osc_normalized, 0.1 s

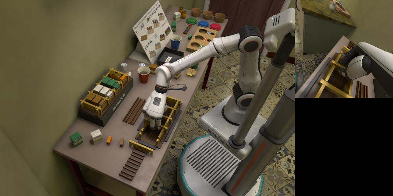R 273 434 69, -2 2 -100, -47 88 3, 4, tips 22 52 177, 34 78 178, 9 77 176, -14 61 79, -31 59 72. Base. Camera -296 1007 1188, 50 -44 -75, -64 -77 1

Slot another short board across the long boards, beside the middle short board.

[0.002, -0.003, -0.008, -0.002, -0.004, -0.007, 1.00, 0.000, 0.000, 0.000, 0.000, 0.000, 0.000, 0.000, 0.000, 0.000, 0.000, 0.000, 0.000, 0.000, 0.000, 0.000, 0.000, 0.000, 0.000]
